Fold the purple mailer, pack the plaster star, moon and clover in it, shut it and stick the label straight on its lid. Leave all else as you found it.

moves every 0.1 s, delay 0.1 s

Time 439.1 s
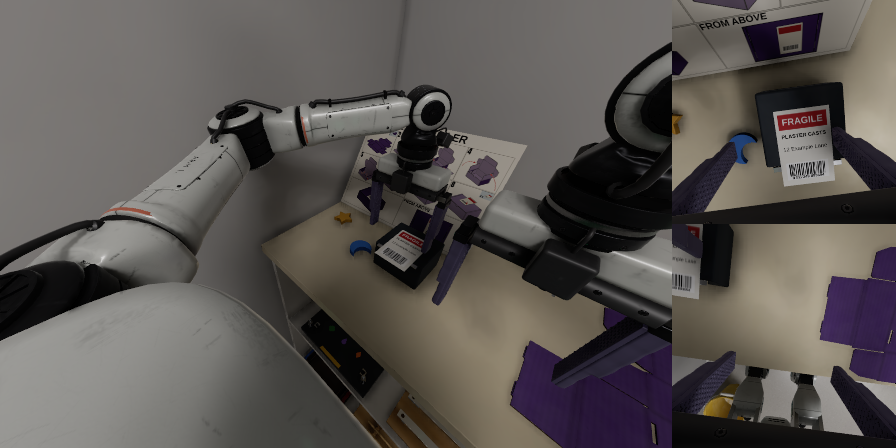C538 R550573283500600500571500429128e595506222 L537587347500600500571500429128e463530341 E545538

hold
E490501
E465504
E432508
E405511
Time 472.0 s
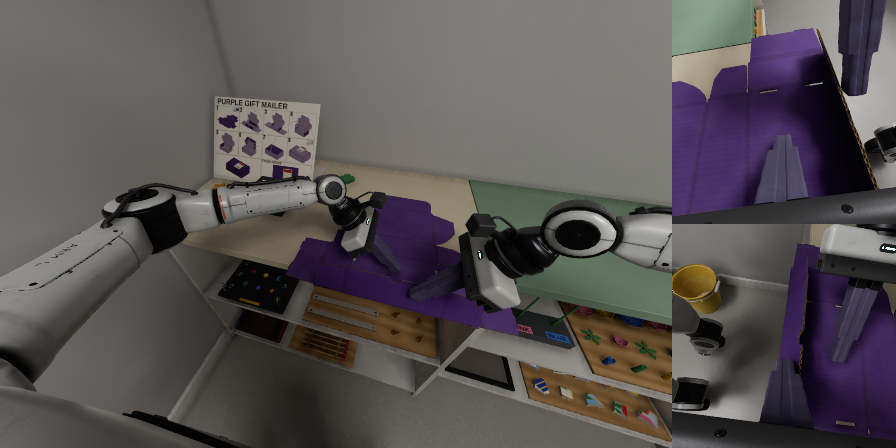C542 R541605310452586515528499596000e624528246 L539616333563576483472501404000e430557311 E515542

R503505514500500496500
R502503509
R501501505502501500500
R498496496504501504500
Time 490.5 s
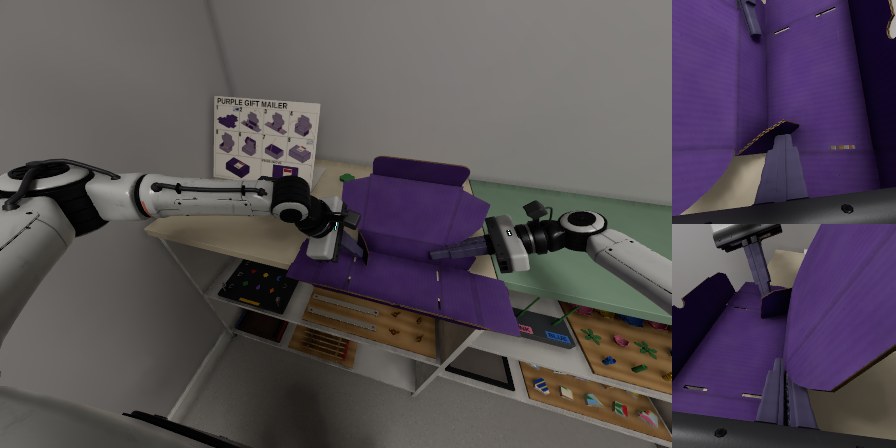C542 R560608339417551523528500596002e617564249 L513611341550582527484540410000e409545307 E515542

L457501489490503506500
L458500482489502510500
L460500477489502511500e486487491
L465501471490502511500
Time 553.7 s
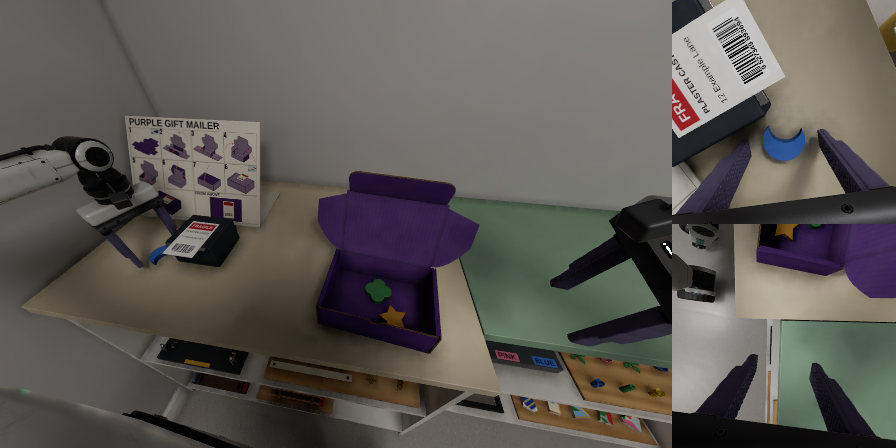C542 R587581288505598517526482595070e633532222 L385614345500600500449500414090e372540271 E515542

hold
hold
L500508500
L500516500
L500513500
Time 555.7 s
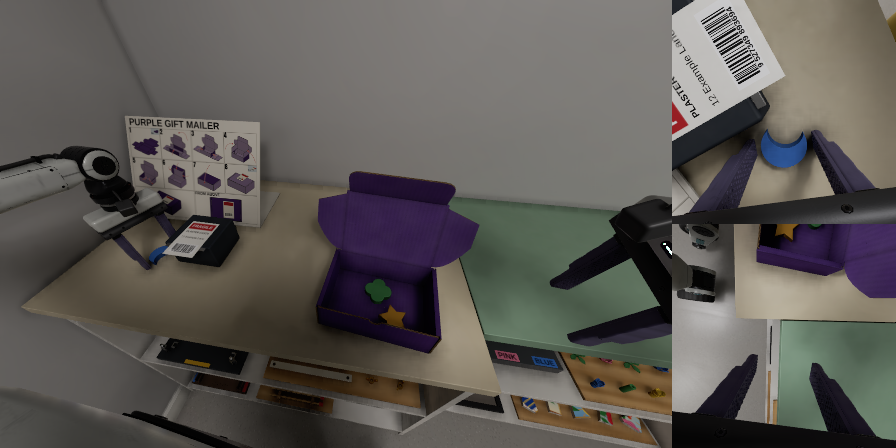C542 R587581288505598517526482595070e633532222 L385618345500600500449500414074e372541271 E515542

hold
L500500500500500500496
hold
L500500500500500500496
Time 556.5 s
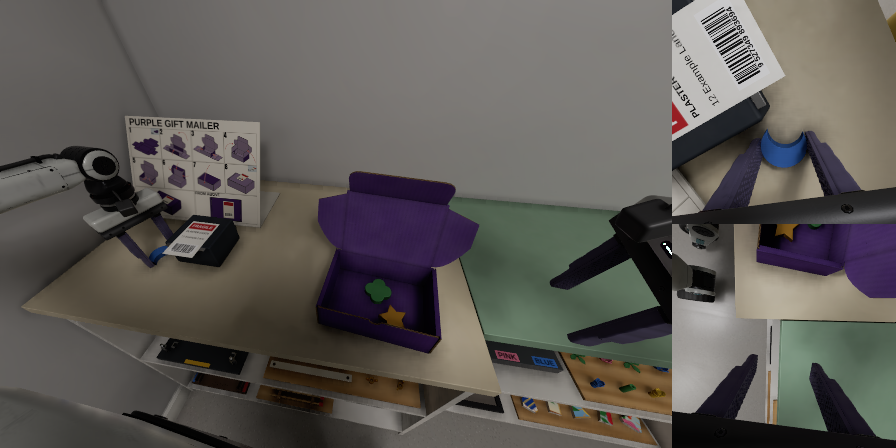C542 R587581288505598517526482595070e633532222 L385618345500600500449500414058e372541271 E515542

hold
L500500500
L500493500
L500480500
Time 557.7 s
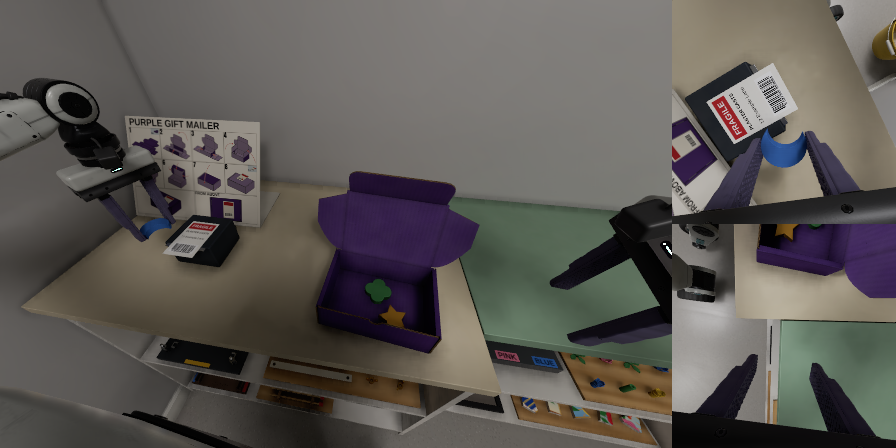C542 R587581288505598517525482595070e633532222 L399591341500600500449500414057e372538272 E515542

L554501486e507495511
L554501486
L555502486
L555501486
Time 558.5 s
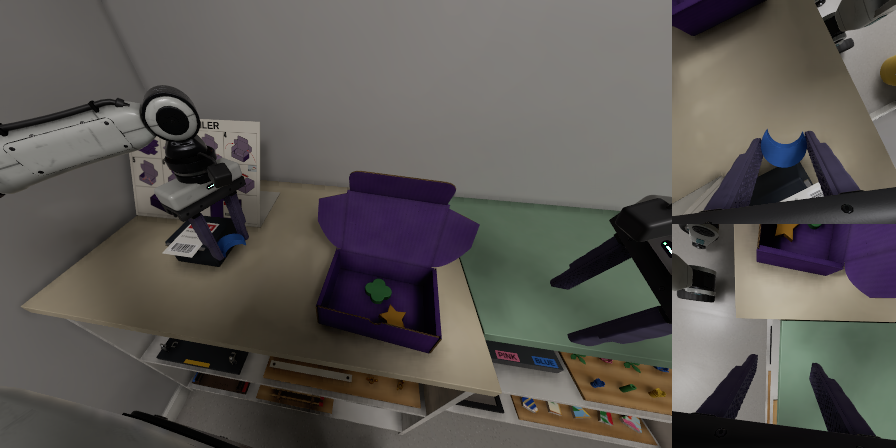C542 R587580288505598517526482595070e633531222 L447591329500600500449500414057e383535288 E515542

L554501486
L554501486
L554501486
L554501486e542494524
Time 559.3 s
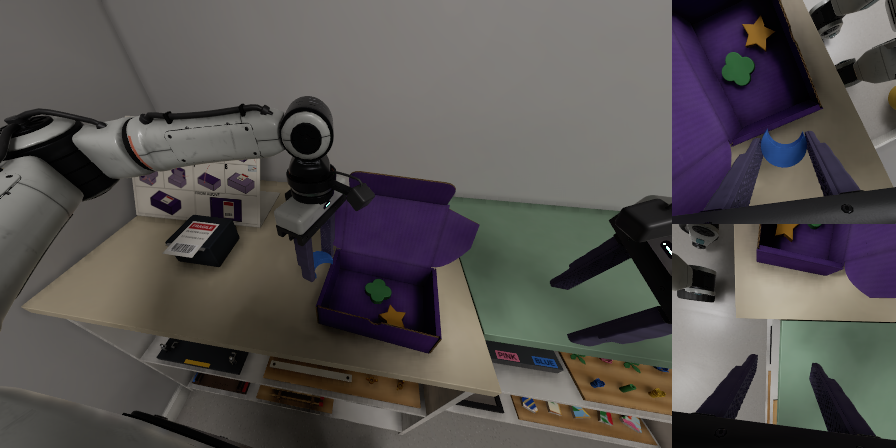C542 R587581288505598517525482595070e633532222 L495593316500600500450499413057e418532310 E515542

L541501489
L519500495
hold
hold
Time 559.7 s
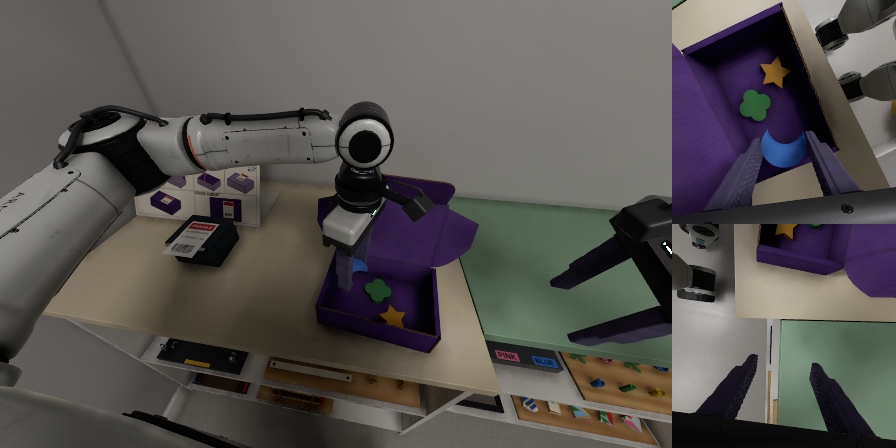C542 R587581288505598517525482595070e633532222 L509593313500600500450500413057e434532314 E515542

hold
hold
L500515500e499503500
L500531500
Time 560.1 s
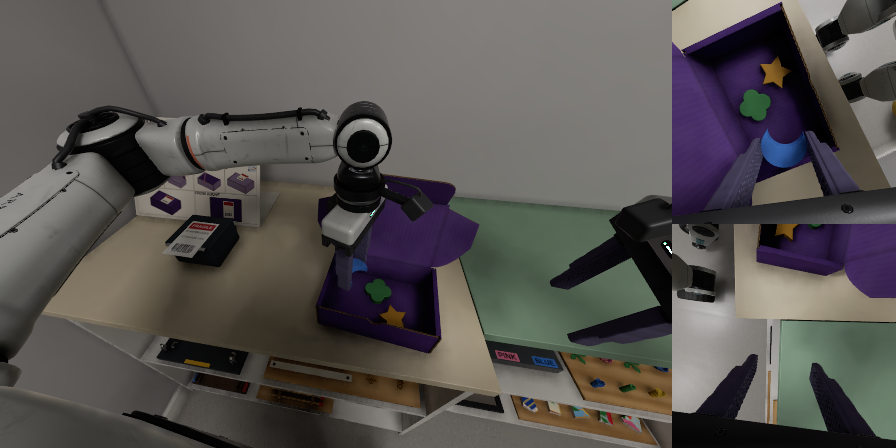C542 R587581288505598517526482595070e633532222 L509593313501600500450500413057e434532314 E515542

L500536500
L500535501
L499531500
L500525500
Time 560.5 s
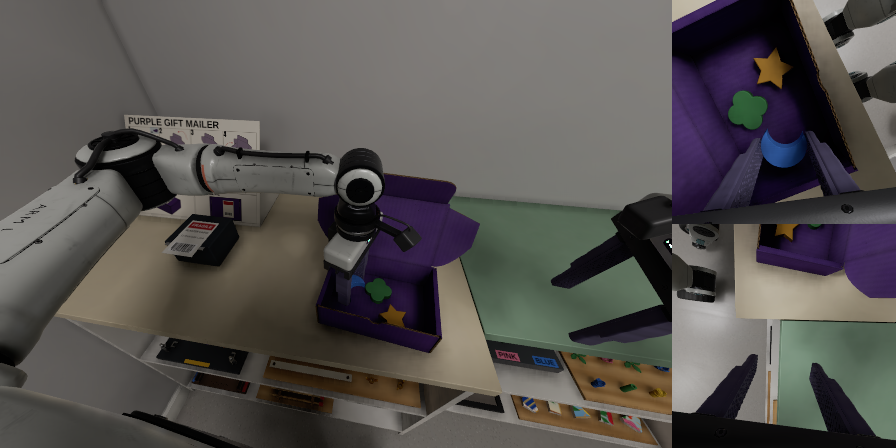C542 R587580288505598517526482595070e633532222 L509609313500600500450500413057e434538314 E515542

L500519500
L500515500
L500508501
hold
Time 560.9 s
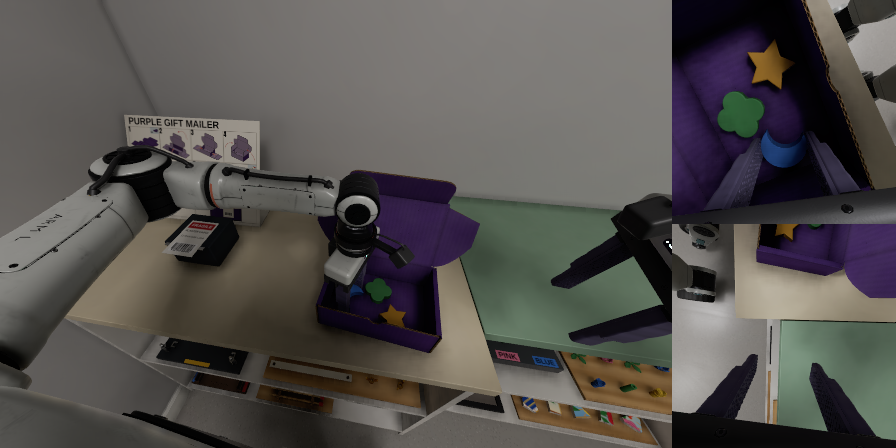C542 R587580288505598517525482595070e633532222 L509617313500600500450500413057e434543314 E515542

L500500500
hold
L500500500500500500513
hold
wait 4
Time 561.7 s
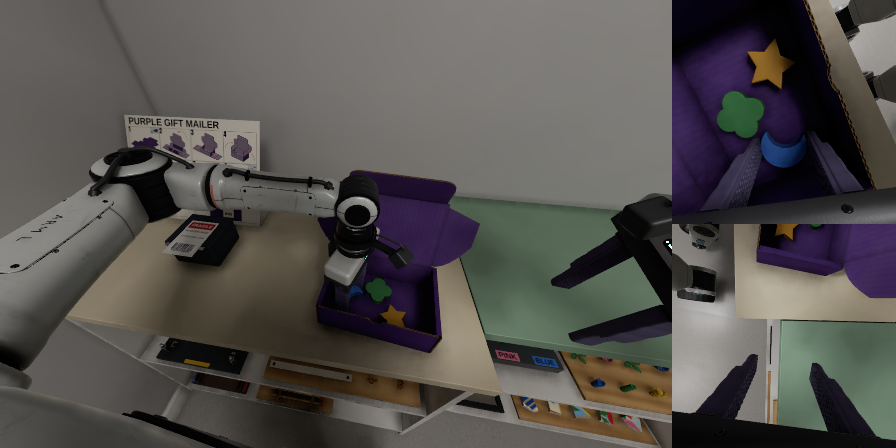C542 R587580288505598517525482595070e633532222 L509617313500600500450500413070e434543314 E515542

L500497500
L500482500
L500465500
L500452501e501474500
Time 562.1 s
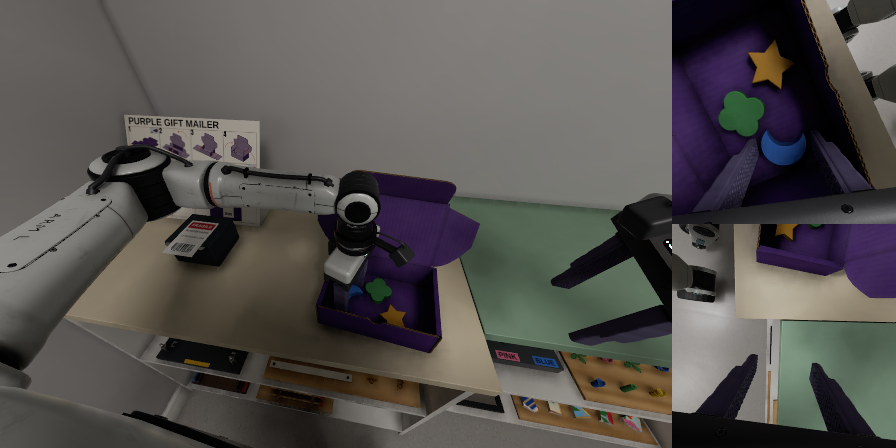C542 R587580288505598517526482595070e633532222 L509613313500600500450500413070e434542314 E515542

L498446502499498500500e500470499
L495445507496495500500e498473498
R498499503499500501500 L491446511494492500500e495477497
R490491519494501504500 L490445514493491499500e494477496
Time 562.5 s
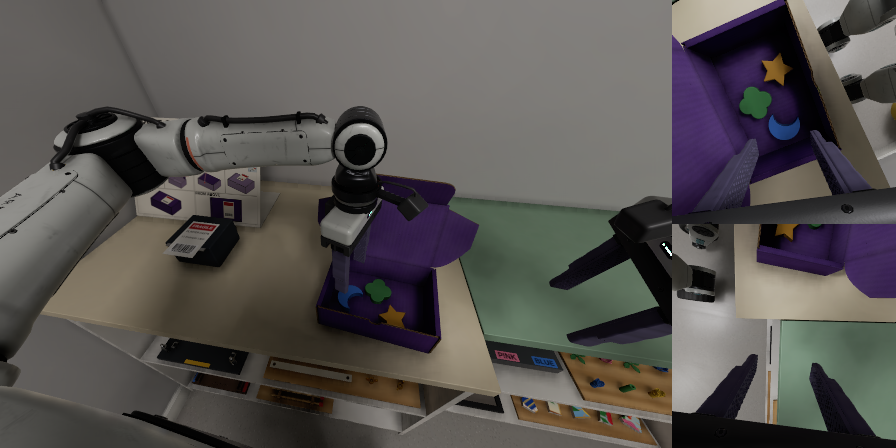C542 R587581288505598517525482595070e633532222 L508591315501600497453498412070e433531314 E515542

R481483535489502507500 L488448516493491499500
R477479542487502508500 L484458523492490499500e495480495
R476479542487502509500 L479470529492490499500e493482495
R477480541488502509500e465483549 L474484536493490499500e492489497
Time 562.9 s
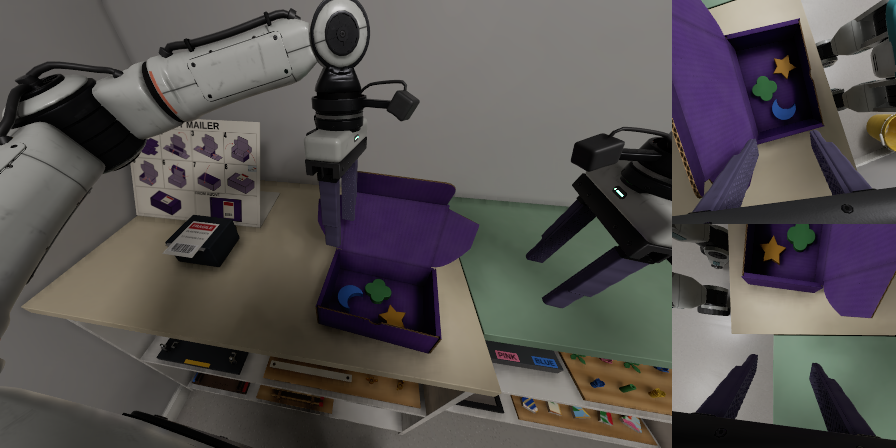C542 R580574300496600503528499596070e626528240 L502569322504599486466488407070e430521311 E515542

R478482541489502508500e460479545 L472496541493491500500e495493497
R478490542491502506500e458482540 L483506541495493500500e507500500
R479500540494502504500e458492536 L499512536497495500500e521506504
R487504525498501502500 L504511521499497500500e517503504
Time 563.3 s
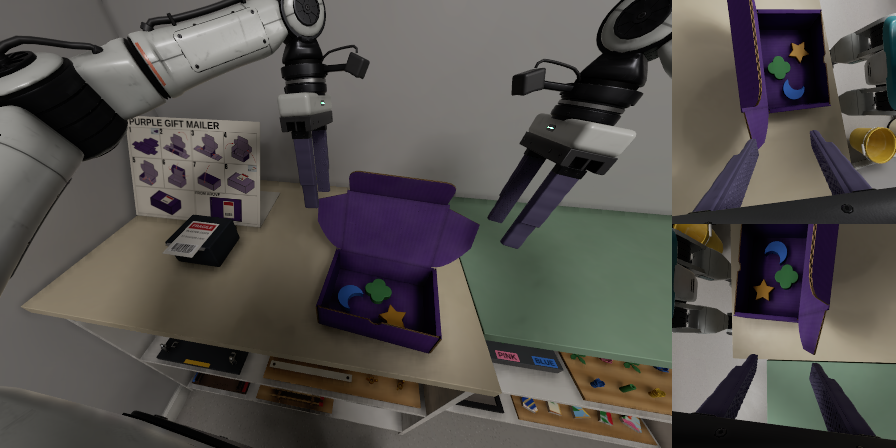C542 R570567318483597485530520593070e609520261 L492565339508597477479479405070e429518311 E515542

R497503509 L503505507e506502502
R501501501 Le500499500
R501500500501501500500
hold
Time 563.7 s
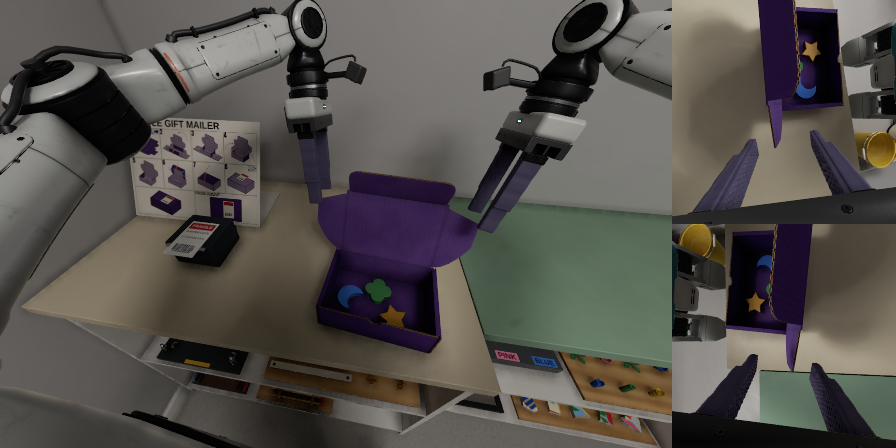C542 R566568325481597483530523593070e602520267 L493568344508597476481477404070e434519312 E515542

hold
hold
R499509498500500500495 L501508498500500500496
R497517497 L502516497
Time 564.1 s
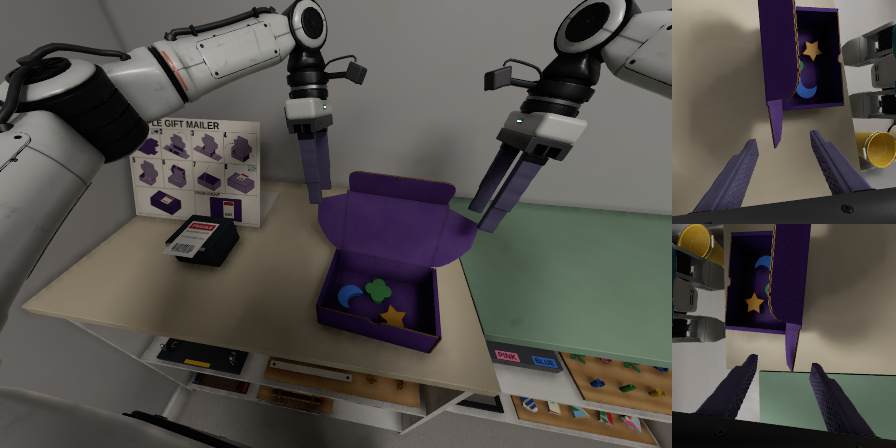C542 R566568325481597483531522593070e602520267 L493568344508597476481478404070e433519311 E515542

R496520497 L502520496
R496518497 L501519495500501500500
R498511498 L500511497
R500503499
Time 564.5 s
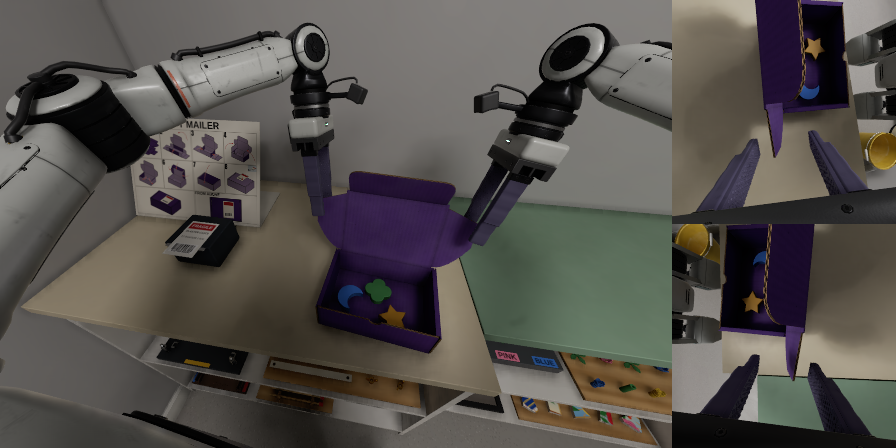C542 R565575324481597483531522592065e604524266 L494575343508597476481478404066e431523312 E515542

L500500500
hold
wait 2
R500500500500500500460 L500500500500500500460
R500500500500500500460 L500500500500500500460
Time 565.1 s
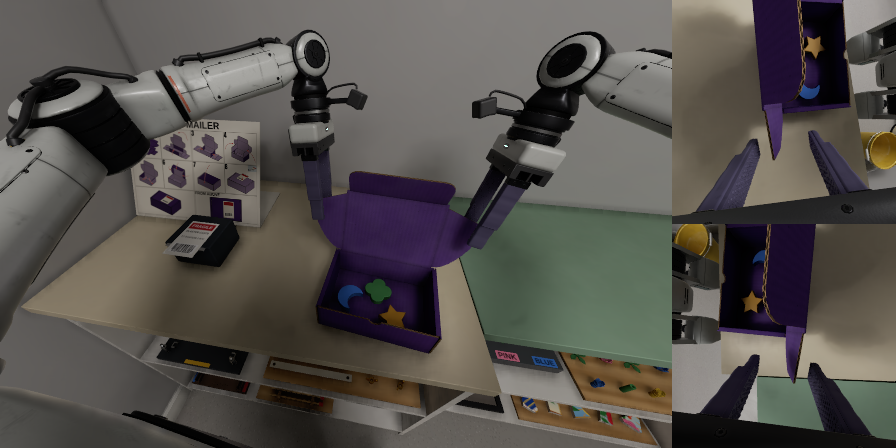C542 R565577323481597483531522593065e605525266 L494577342508597476480478404066e431524312 E515542

R500500500500500500460 L500500500500500500460
R500500500500500500460
R500500500500500500466
L500500500500500500460
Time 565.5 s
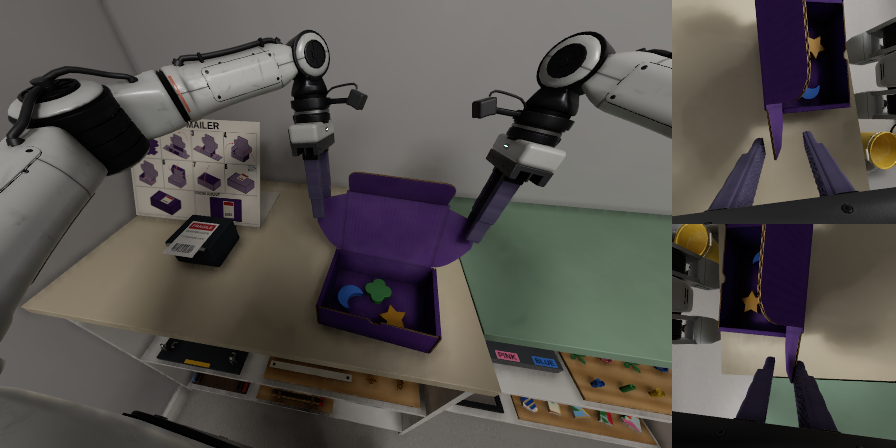C542 R565577323481597483531522593025e605525266 L494577342508597476480478404040e431524312 E515542

L500500500500500500470
hold
hold
hold
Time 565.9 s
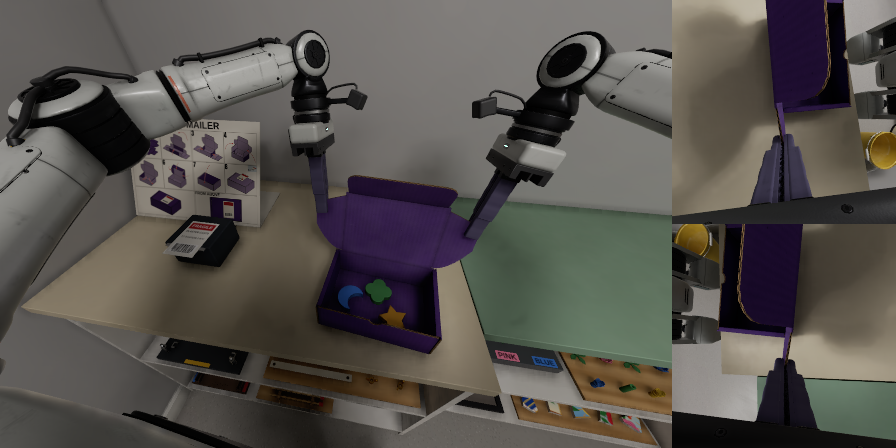C542 R565577323481597483531523593002e605525266 L494577342508597476480478404002e431524312 E515542

R499500499500505499500 L500499498500495501500
R498499496499514497500 L500498495501487503500
R495498492499524494500e509492490 L501497491502476505500
R492497489498533492500e508488490 L502497486502466507500
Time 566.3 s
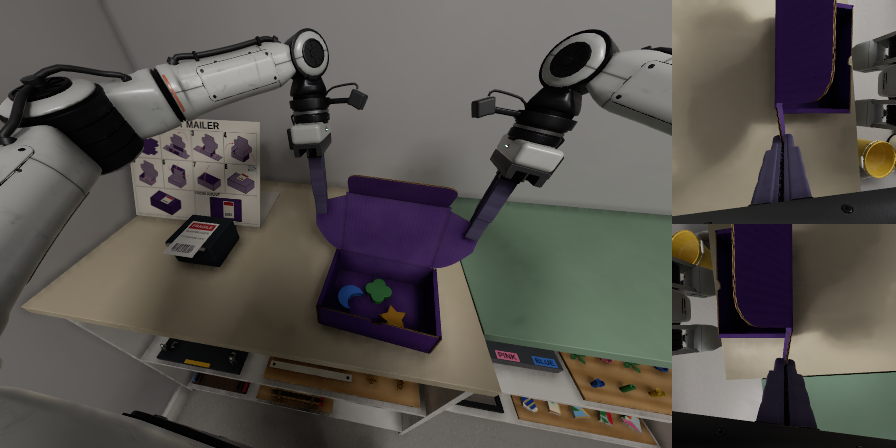C542 R564576322482597485544522587002e606525265 L494577341508597478495478403002e429523312 E515542

R488497487498540491500e506487491 L504496483502460508500
R484497487499544490500e504487492 L507496481504457508500
R482498487500545490500e500484494 L509497480505455508500
R480499489501546491500 L512498481506454507500
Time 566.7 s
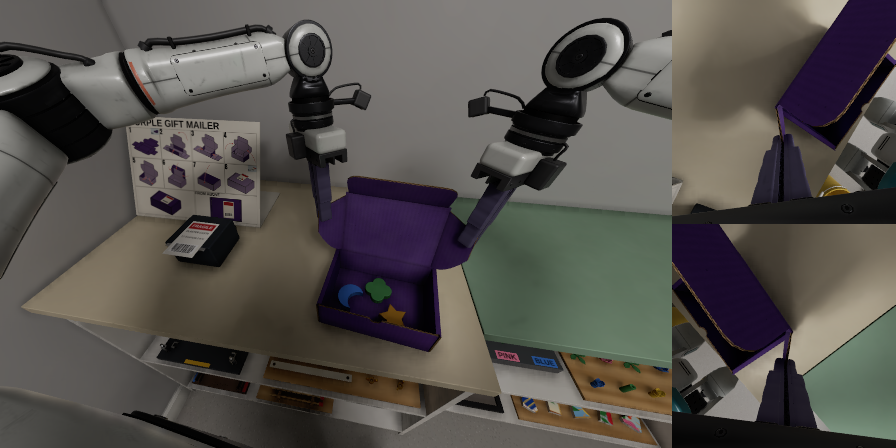C542 R559575317489599494589513544002e610519260 L495575333507599489555487417002e424519310 E515542

R480500490504544492500 L513499482508456505500e506481495
R481502491507541493500 L513501483510460502500e503479493
R483503491510534494500 L510503483512466499500
R486505489513524495500 L506505484514475496500
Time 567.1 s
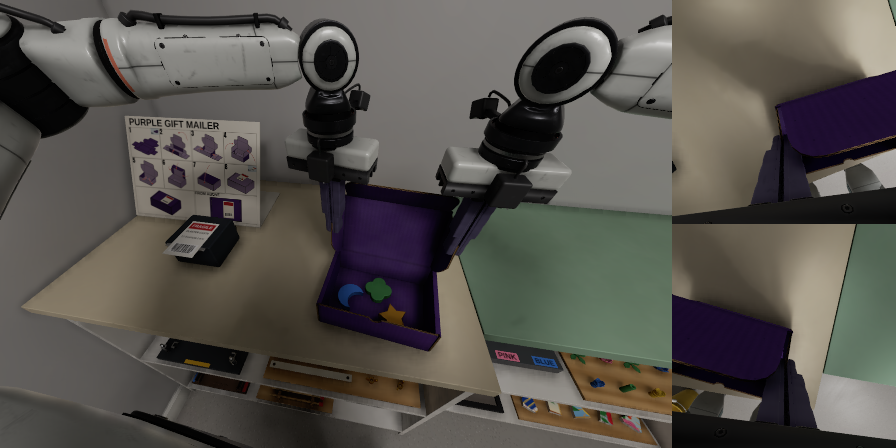C542 R550575312501600507598501482002e608512259 L501576326503600506594500466002e425510307 E515542

R492508492515514496500 L503507489516486495500
R498509497515505496500 L501508497516495495500
R502509504515500496500 L501508505516500496500
R504510511516499495500e501497497 L502509511517502496500
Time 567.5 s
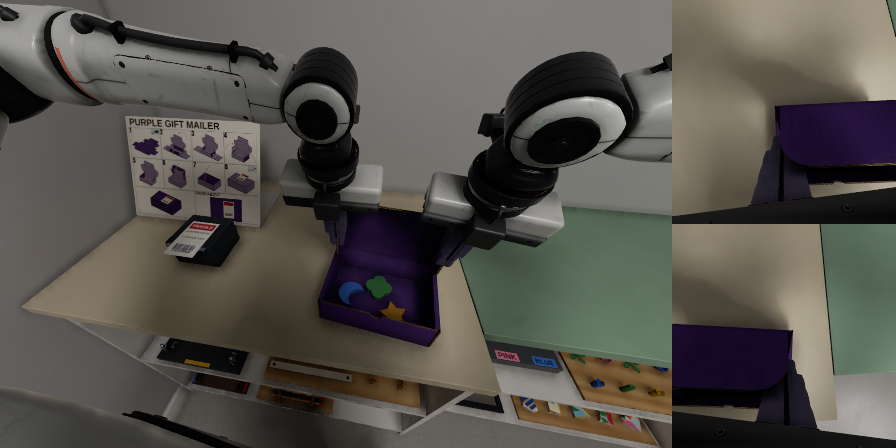C542 R548579310510595530594502466002e608507256 L502579323507595530598498483002e423506305 E515542

R506511515517499495500 L503510516517502496500
R506512518516498494500 L503511519517501496500
R507513520516498494500 L504512520517501496500e506503503
R507513519515499495500 L505512520516502496500
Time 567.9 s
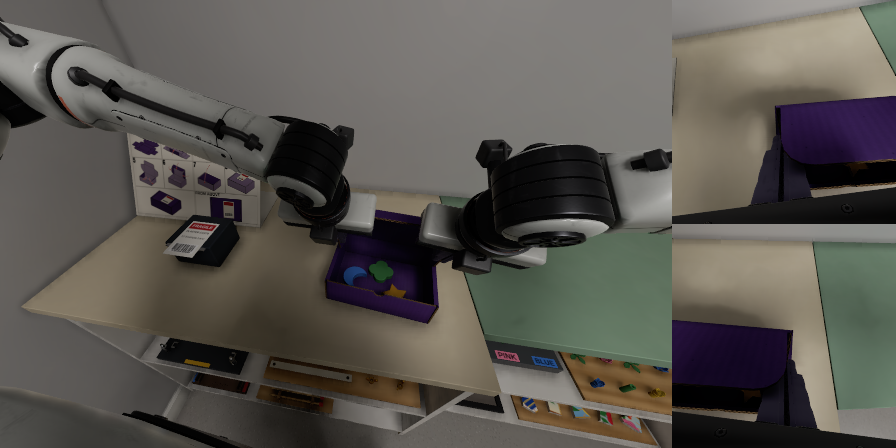C542 R550583317515583553595502469002e608508256 L503584330514583553598497479002e422507305 E515542

R506511516513500496500 L504509516514501497500
R504508512510500497500 L502507512511500498500
R503505507506500498500 L501504507507501499500
R501502503502500499500 L501501503503500499500
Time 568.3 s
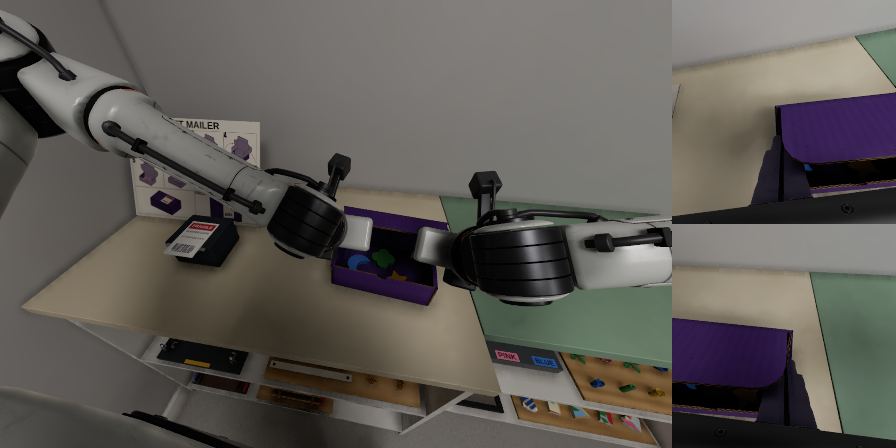C542 R552588323519572567596503471002e607512259 L505588336518572567597498477002e426510307 E515542

R500501500
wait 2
R500501500500500500540
R500501500500500500540
R500501500500500500540
R500501500500500500540
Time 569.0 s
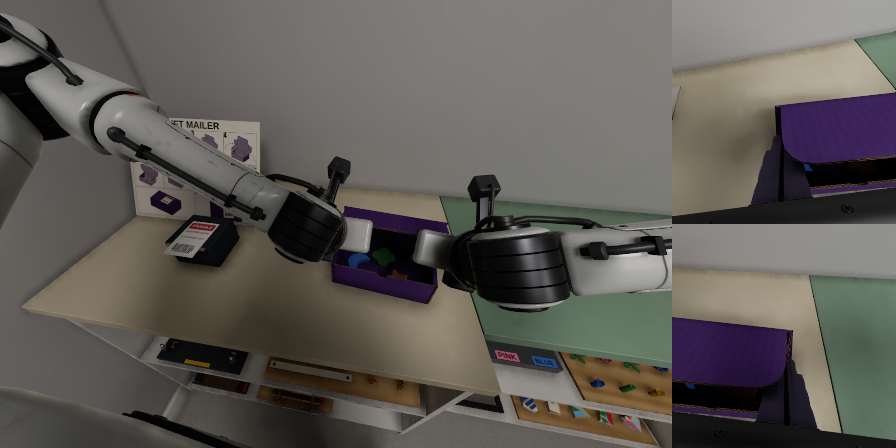C542 R552588323519571568596502471002e607512260 L505588336518571568597498477002e426511308 E515542

R500500500500500500540
R500499500500500500525
hold
hold
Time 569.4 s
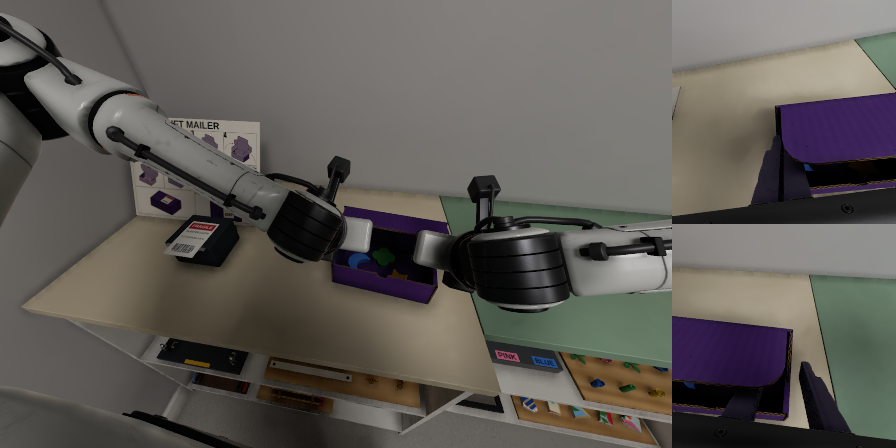C542 R552588323519571568596502471048e607512260 L505588336518571568597498477002e426511307 E515542

R499493493
R497481481499500500500e500484491
R507476477494498499500
R526480483486494499500
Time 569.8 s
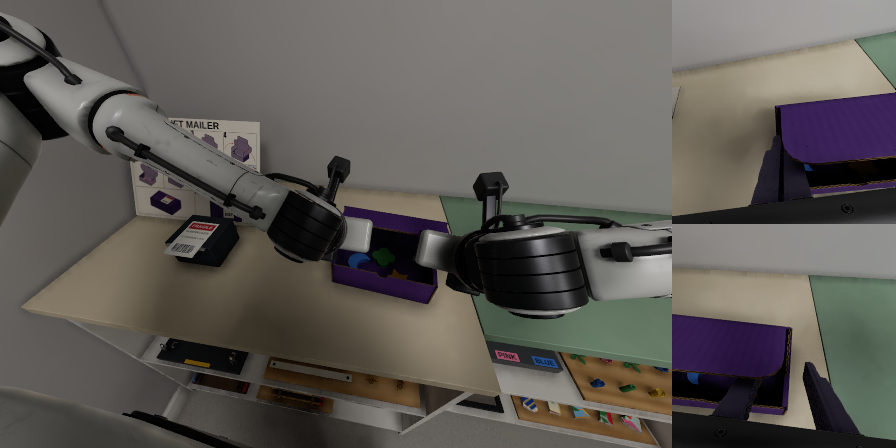C542 R551584319519571568596502471052e607509258 L505588336518571568597498477002e426511307 E515542

R532483491483488496500
R522482499485480491500
R511480504488474486500 L499500500
R505479507490471484500
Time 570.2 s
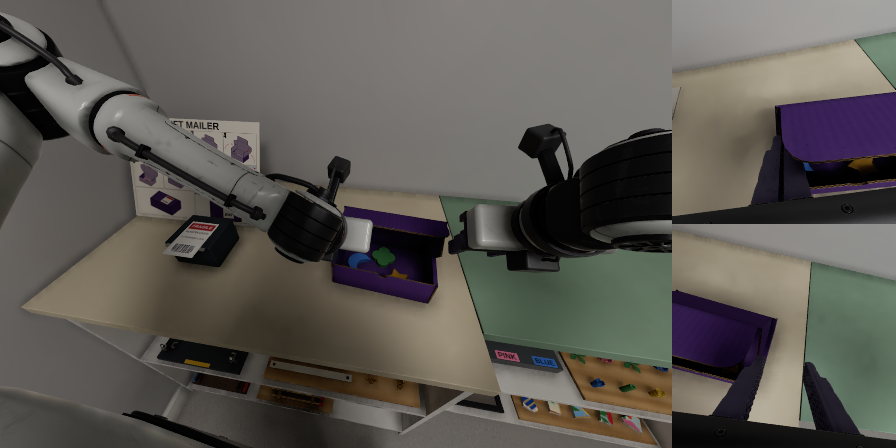C542 R562575315513583554599490490052e617506243 L505588336518571568597498477002e426511308 E515542

R502479508491470483500e494489499
R499480508491469483500e491488503
R494483508491469484500
R488487509490468485500
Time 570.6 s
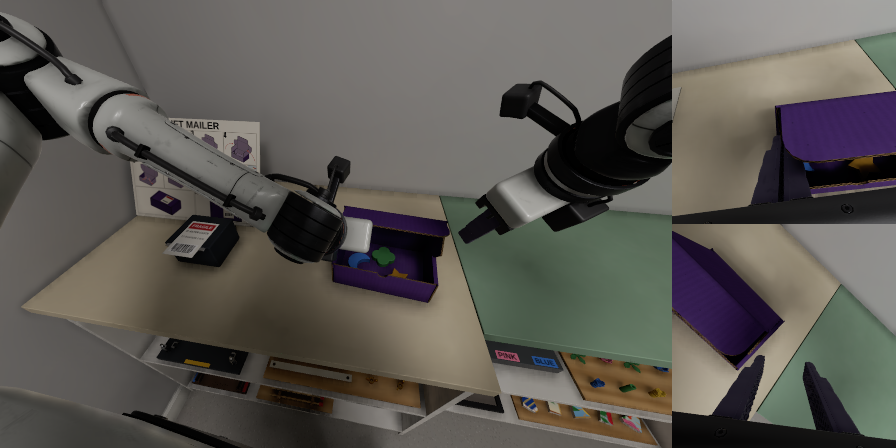C542 R563566318511587547588469537052e616502242 L505588336518571569597498477002e426511307 E515542

R482491510490468486500
R477493510490468487500
R472495510491470489500e475494523
R468497511493475491500e471494523
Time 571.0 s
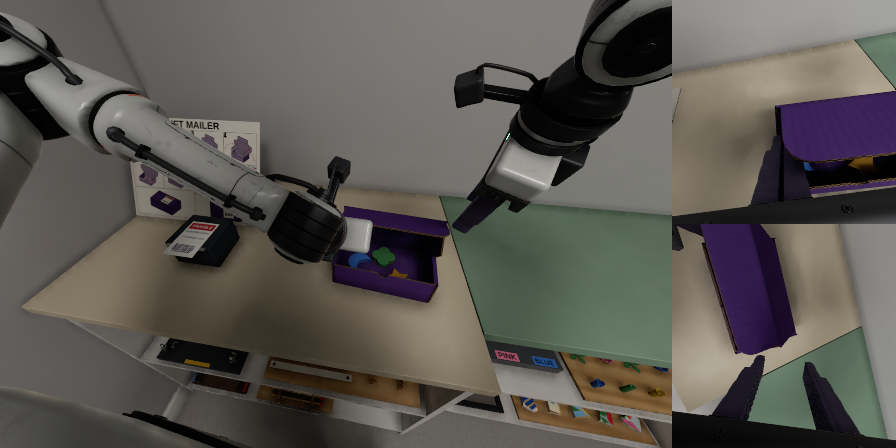C542 R555561322509592538552463577052e608500250 L505588336518571569597498477002e426511307 E515542

R467501511496483493500e471497523
R467507510498491497500e473499521
R473512507
R485515504
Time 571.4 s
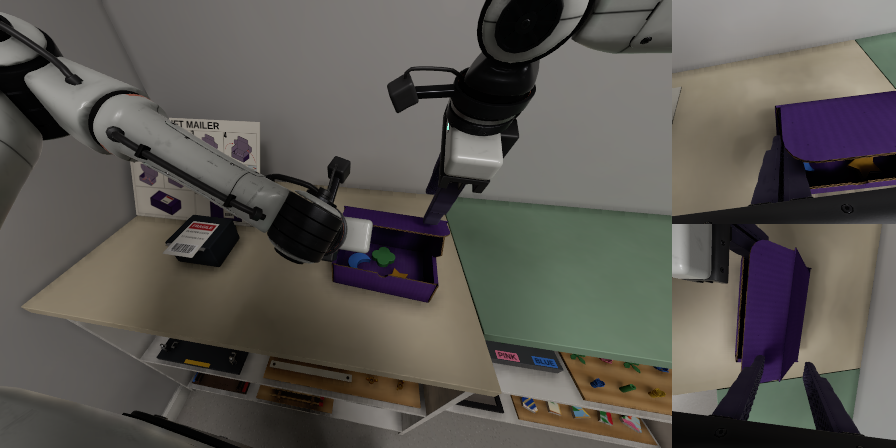C542 R543561326509594533526466590052e596498260 L505588336518571569597498477002e426510307 E515542

R495513502
hold
hold
hold
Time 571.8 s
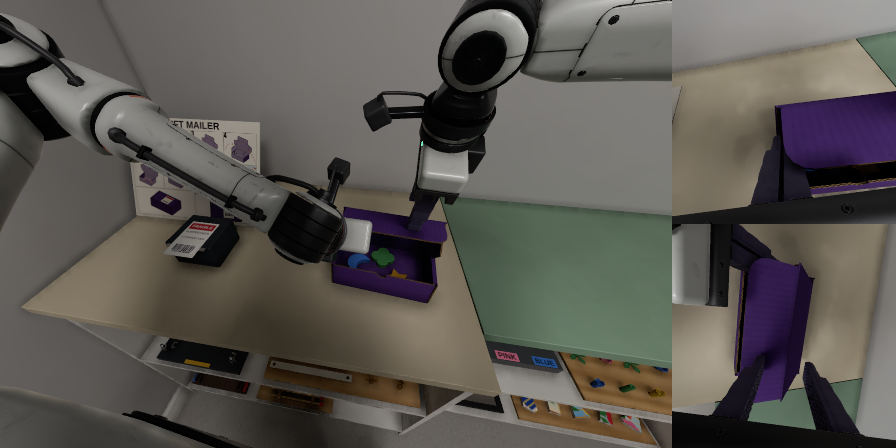C542 R537567328509594533525466591052e593500263 L505588336517571568597498477002e426511308 E515542

L501498500500501499540
L501499500500501499540
L501499500500500499540
L501499500500500499540
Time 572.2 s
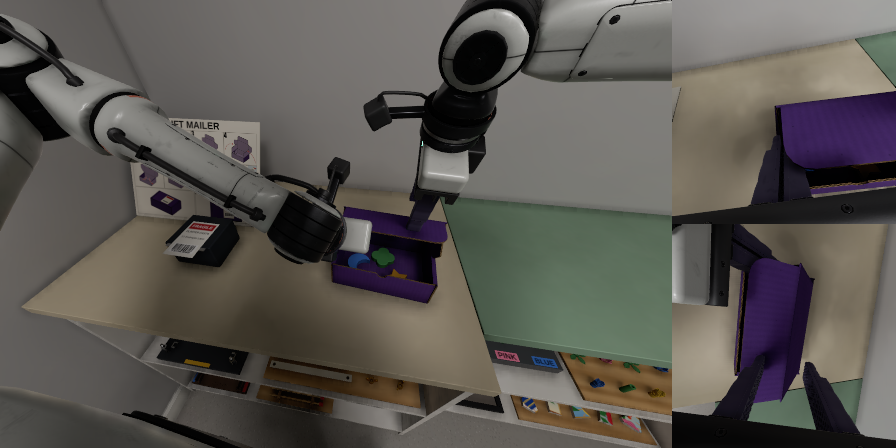C542 R537567328509594533525466591052e593500263 L505588336518571568597498477002e426511308 E515542

L501499500500500499540
R500502499 L500500500500500500532
hold
hold
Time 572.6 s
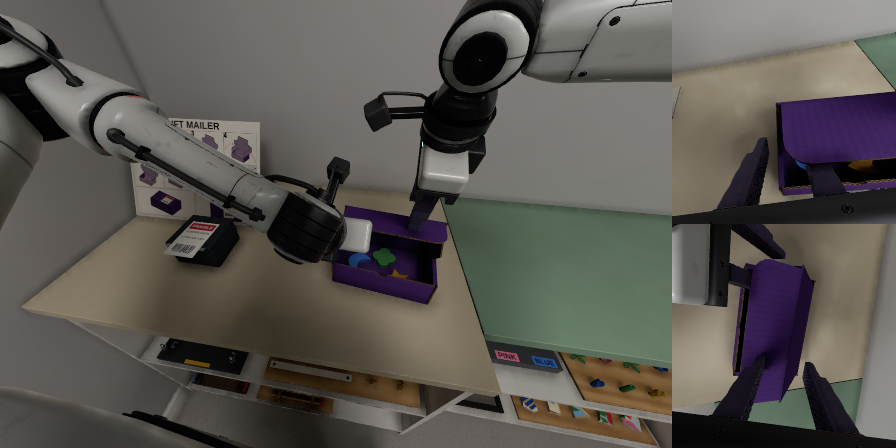C542 R537567328509594533525466591052e593500263 L505588336518571569597498477041e426511308 E515542

hold
hold
L497492493
L493480482499500500500
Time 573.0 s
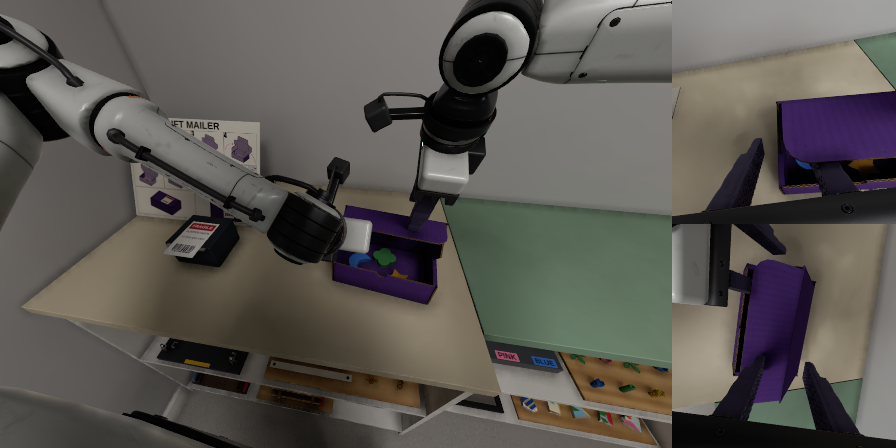C542 R537567328509594533525466591052e593500263 L505588336518571568597498477054e426511308 E515542

L480476484494501502500
L462482499487502506500e449491478
R499502499 L464494520481504504500e447504479
R499504497 L484507539477505497500e466518491
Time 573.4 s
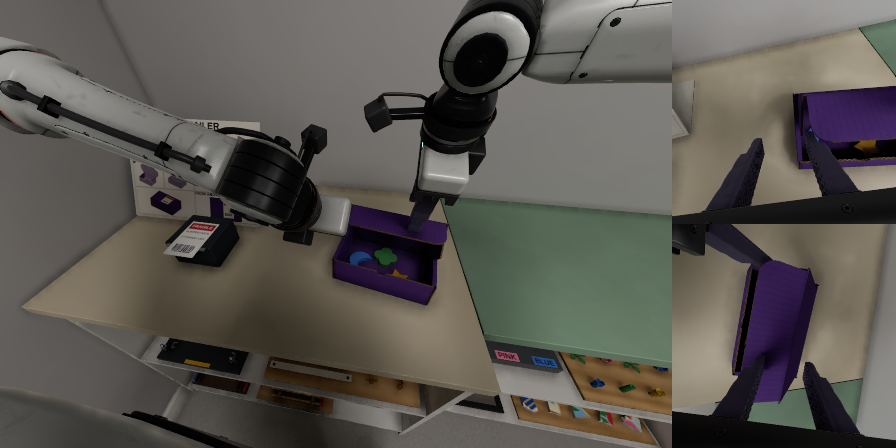C542 R537567328509594533525466591052e593500263 L494579333516580558597500474054e414506302 E515542

R499505496 L500514550477504493500
R500506496 L505516551478504493500
R499505495 L508517547480504493500
R499505495 L515519540482503494500
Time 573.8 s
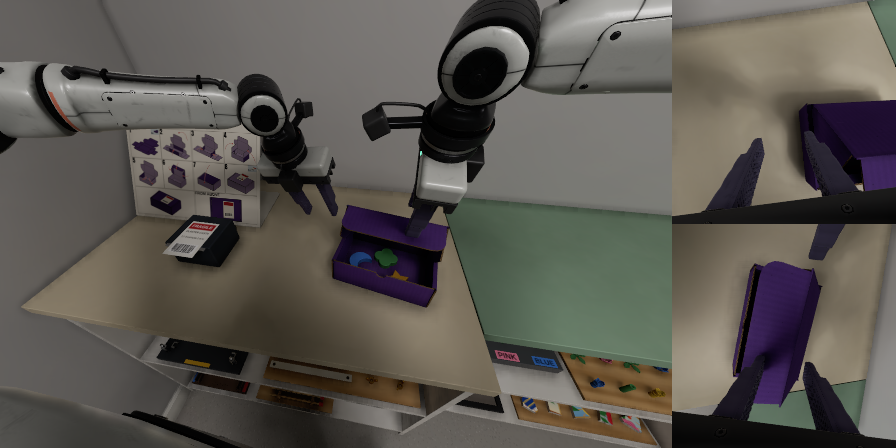C542 R536569326508594533525466591052e594500263 L493585354527593526594481472054e406515302 E515542

R499505496500500499500 L522521532484503496500
R500505496 L528522523486503497500
R500505496 L530522516488503497500
R499505496501500500500 L533521511490502498500
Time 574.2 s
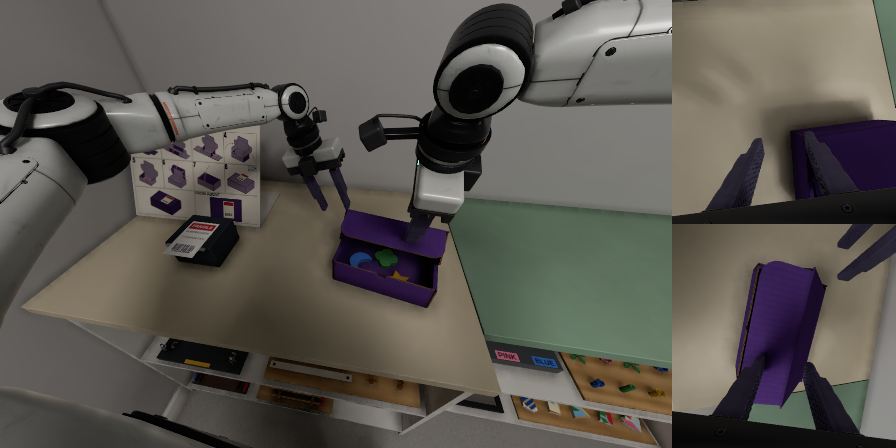C542 R536571324509594533524465591052e594500263 L501593366534594504591468474054e424526311 E515542

R499506496 L539521504492501498500
R500506497501500500500 L544521495495501498500
R500507496501500500500 L545519487497501499500e538511496
R499507496501500500500 L546517483499500499500e530506495
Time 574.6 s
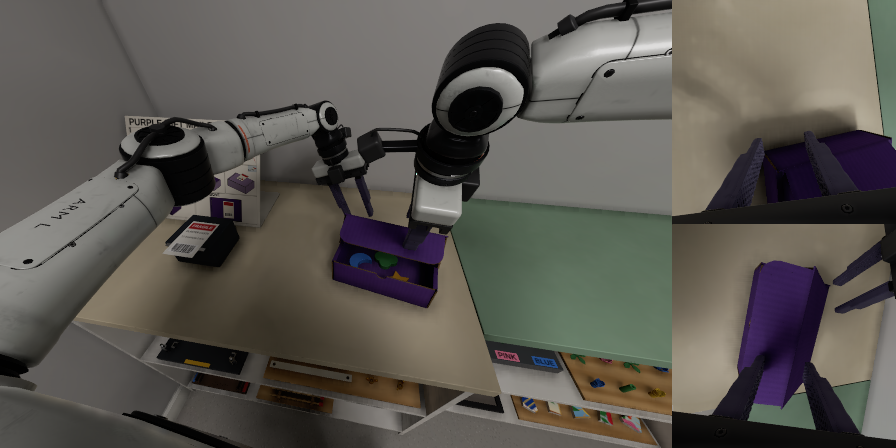C542 R536574322510593535525464590052e594501262 L520603367538592490589461476054e448536314 E515542

R499507496501500500500 L546516481
R499506497 L541515482500500499500
R499504498 L525508489
R500502499
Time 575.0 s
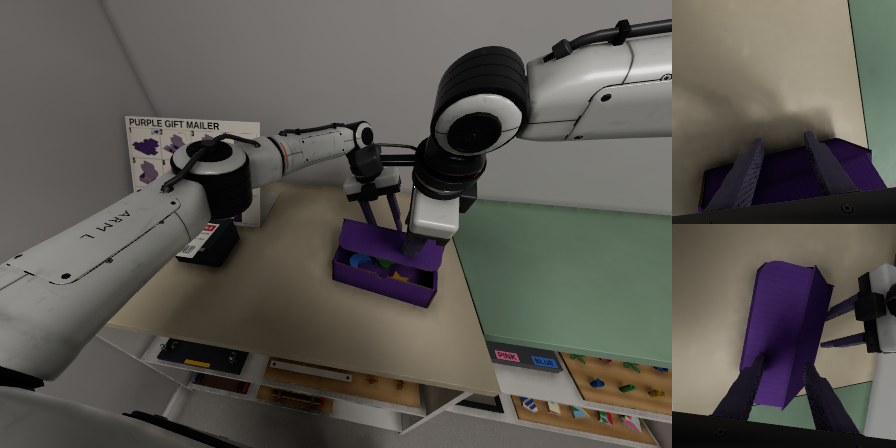C542 R535576321509593536525463589052e595501263 L538609359539592489588460476054e461540312 E515542

L500500501501499499500
hold
hold
R499512492501504499500 L502500496500503500500
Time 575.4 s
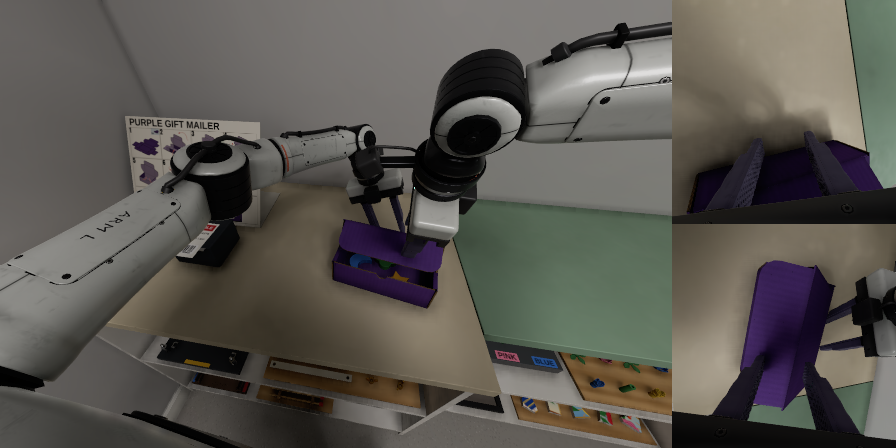C542 R535576321510593536525463590052e595501263 L539610359539591490588459477054e461540312 E515542

R498523486502508499500e492499504 L504500491500505500500
R499522491504506499500 L505500489500505500500
R501515500504502499500 L505499491500504500500
R503510508502500499500 L503500495
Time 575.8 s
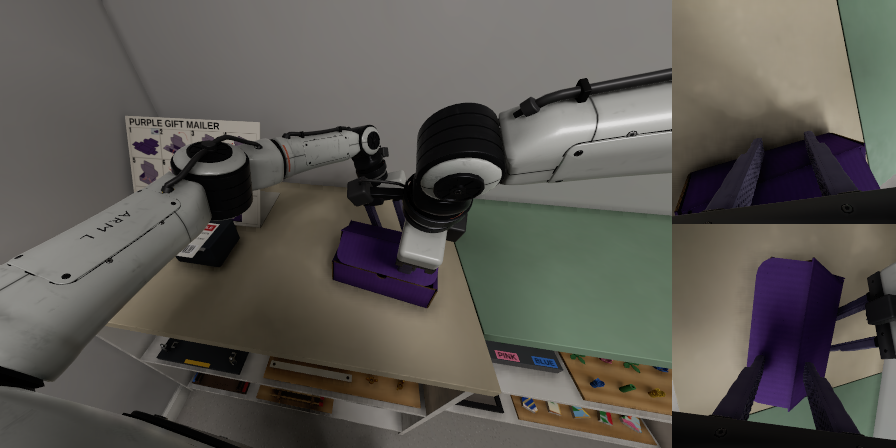C542 R535584317514591539531459586052e593501264 L541609356539591488587459471054e461540312 E515542

R505508513
R505507515
R505507515 L500501499499501500500
R504507512502500500500
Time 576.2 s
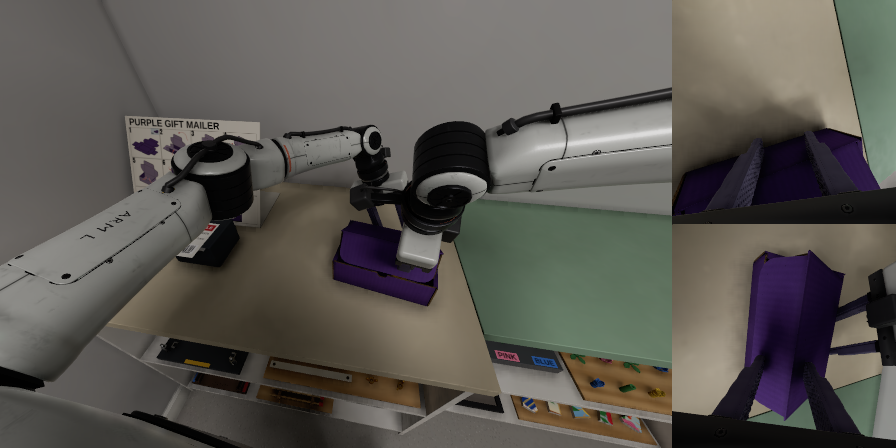C542 R536587322514591539530458586052e593504266 L541609355539591487586459470054e462540312 E515542

R503507508503500499500
R501509502503500499500 L501501498500500500500
R500511499503500499500
R499512497
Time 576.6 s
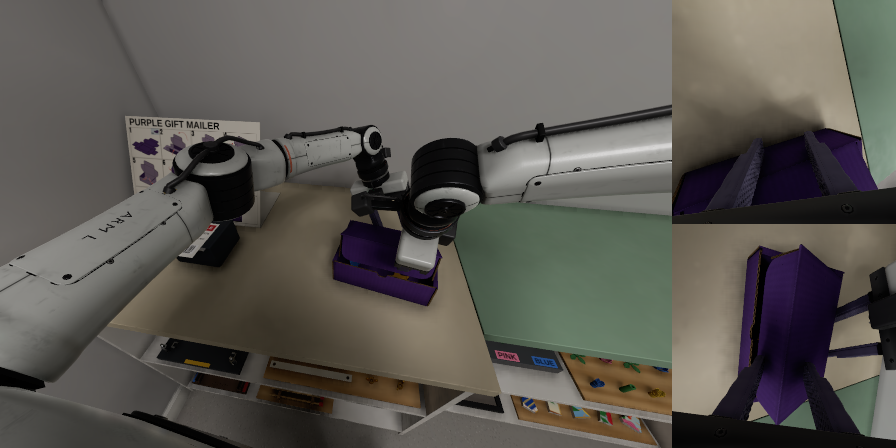C542 R537591323514590542530456585052e593506267 L541609355539591487586459470054e462540312 E515542

R499512497
R500509499
R500502500499500500500e498498500
R497491494495500502500e500494496
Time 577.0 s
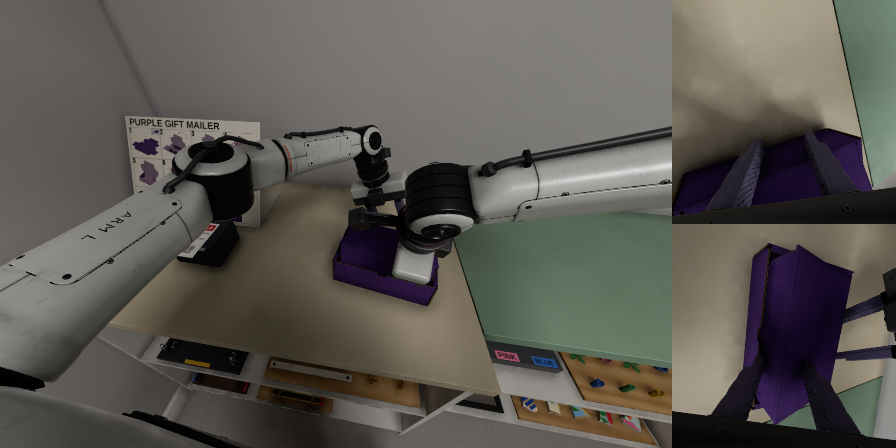C542 R537594322515589543530454584053e592507268 L541609355539591487586459470054e462540312 E515542

R494482487489500504500
R491478479481500507500
R490481475475500509500 L500499500
R492498481480500507500
